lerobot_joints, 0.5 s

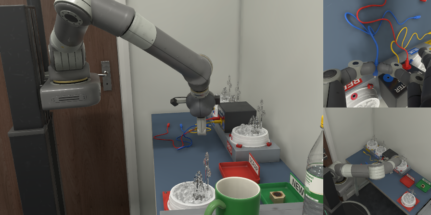R joints 83 62 62 111 -44 49 -95, 528 -159 893, 20 48 -85, 27 81 52, 2, tips 0 -16 157, 30 94 176, 0 10 159, -30 94 176. Torso joints 784. Camera 190 -1255 1303, 16 95 -28, 98 -18 -4
{"j1.pos": 82.6, "j2.pos": 61.9, "j3.pos": 61.8, "j4.pos": 111.0, "j5.pos": -44.1, "j6.pos": 49.0, "j7.pos": -94.9, "grip.pos": 1, "thumb_x.pos": 0.0, "thumb_y.pos": -15.7, "thumb_z.pos": 156.6, "index_x.pos": 30.3, "index_y.pos": 94.4, "index_z.pos": 176.2, "middle_x.pos": 0.0, "middle_y.pos": 9.8, "middle_z.pos": 159.5, "ring_x.pos": -30.3, "ring_y.pos": 94.0, "ring_z.pos": 176.5, "t1.pos": 784.5}

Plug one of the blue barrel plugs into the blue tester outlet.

{"j1.pos": 74.6, "j2.pos": 69.4, "j3.pos": 62.1, "j4.pos": 100.9, "j5.pos": -45.1, "j6.pos": 58.8, "j7.pos": -106.1, "grip.pos": 0, "thumb_x.pos": 0.0, "thumb_y.pos": 3.7, "thumb_z.pos": 144.0, "index_x.pos": 30.3, "index_y.pos": 94.0, "index_z.pos": 176.4, "middle_x.pos": 0.0, "middle_y.pos": -21.0, "middle_z.pos": 135.4, "ring_x.pos": -30.3, "ring_y.pos": 94.1, "ring_z.pos": 176.4, "t1.pos": 784.5}
